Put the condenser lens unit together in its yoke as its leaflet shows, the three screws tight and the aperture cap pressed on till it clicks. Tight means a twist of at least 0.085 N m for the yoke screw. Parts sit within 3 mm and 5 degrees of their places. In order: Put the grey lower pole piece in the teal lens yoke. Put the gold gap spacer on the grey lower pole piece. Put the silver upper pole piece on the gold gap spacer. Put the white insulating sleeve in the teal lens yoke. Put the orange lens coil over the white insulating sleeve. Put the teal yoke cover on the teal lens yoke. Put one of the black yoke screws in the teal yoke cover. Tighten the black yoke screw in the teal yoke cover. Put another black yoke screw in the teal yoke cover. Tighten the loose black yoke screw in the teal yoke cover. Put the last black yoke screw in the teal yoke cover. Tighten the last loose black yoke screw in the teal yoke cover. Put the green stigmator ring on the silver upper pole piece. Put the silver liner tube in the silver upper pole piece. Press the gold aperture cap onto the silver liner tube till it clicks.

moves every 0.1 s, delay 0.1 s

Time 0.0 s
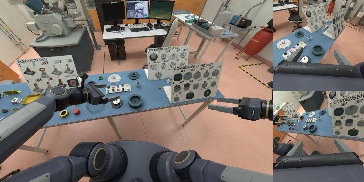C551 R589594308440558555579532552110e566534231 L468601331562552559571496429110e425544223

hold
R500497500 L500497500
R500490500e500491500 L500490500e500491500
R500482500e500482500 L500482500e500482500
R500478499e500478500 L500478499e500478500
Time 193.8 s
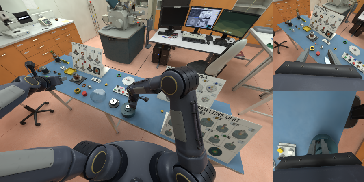C551 R497670343500600500493500400017e535556302 L382603355480557579597500525066e421540241

R501500499500447500500
R501500499500446500500
R501499499500447500500
R501499499500446500500
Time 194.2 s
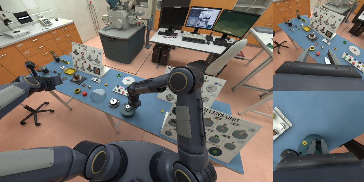C551 R497670343500600500567500426017e543559307 L382603355480557579597500525066e421540241

R501500499500446500500e512508508
R500500499500459500500
R500499499500481500500
R501499499500495500500
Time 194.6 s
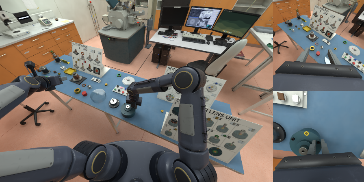C551 R497670343500600500599500484017e548562311 L382603355480557579597500525066e421540241

hold
R501499499500500500483
hold
hold
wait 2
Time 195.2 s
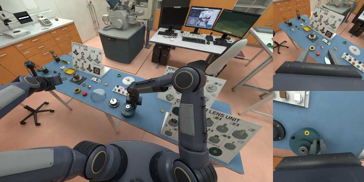C551 R497670343500600500599500486009e549562311 L382603355480557579597500525066e421540241

hold
R501500498500512500500
R501500498500534500500
R501500498500549500500
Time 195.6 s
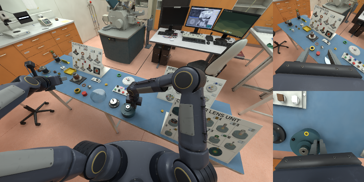C551 R497670343500600500596500472008e548562311 L382603355480557579597500525066e421540241

R501500498500553500500
R501500499500553500500
R500500499501555500500
R500500499501554500500
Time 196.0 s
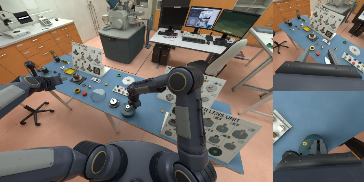C551 R497670343500600500546500411008e542558307 L382603355480557579597500525066e421540241

R500500499500553500500
R500500499500553500500
R500500500501555500500
R500500500501555500500
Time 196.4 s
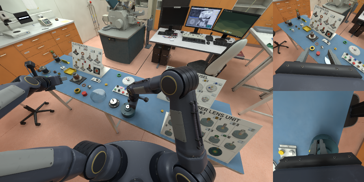C551 R497670343501600500467500406008e535556302 L382603356480557579597500525066e421540241

R500500500501554500500
R500500500501554500500e478498487
R500500500501553500500
R501500501501554500500
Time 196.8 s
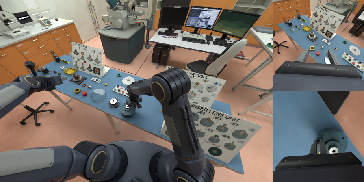C551 R497670343501600499408500460008e526555298 L382603356480557579597500525066e421540241

R501500501501553500500
R501500501501555500500
R501500501501555500500
R501500501501553500500
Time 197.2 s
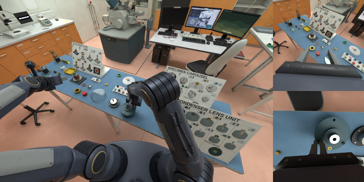C551 R497670343500600499408501540008e518555293 L382603356480557579597500525066e421540241

R502500501501554499500
R502500500501553499500e475508486
R502500500501553499500
R502500500501554499500
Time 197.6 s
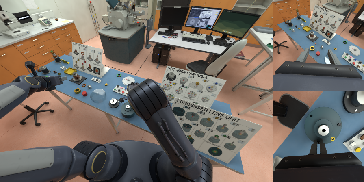C551 R497670343500600499466501594008e509558287 L382603356480557579597500525066e421540241

R502500500501554499500
R502500500501542500500
R502500499501521500500
hold
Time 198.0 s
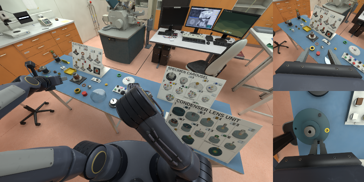C551 R497670343500600500533500595008e501561283 L382603356480557579597500525066e422540241

hold
R502500499500499499515
R502500499500499499509
hold
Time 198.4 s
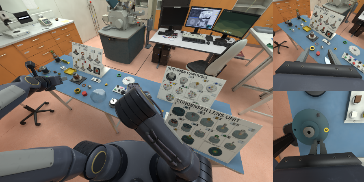C551 R497670343500600500534500594008e501562283 L382603356480557579597500525066e422540241

R502500499500500500500
hold
hold
R500499499500496500500
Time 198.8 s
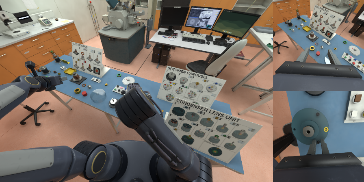C551 R497670343500600500534500594017e500562283 L382603356480557579597500525066e421540241

R501499499500478500500
R501499499500459500500
R501499499500450500500
R501499499500448500500
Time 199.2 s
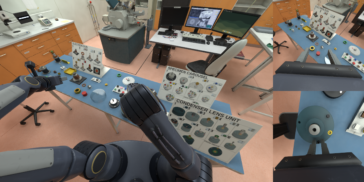C551 R497670343501600500493500600017e504560285 L382603356480557579597500525066e421540241

R501500499500448500500
R501500499500448500500e516495510
R501499499500448500500
R501499499500449500500
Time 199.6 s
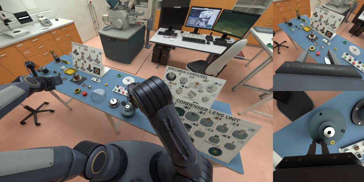C551 R497670343501600500424500564017e512557289 L382603356480557579597500525066e421540241

R501499499499449500500
R501499499499448500500
R501499499500449500500
R501499499500448500500
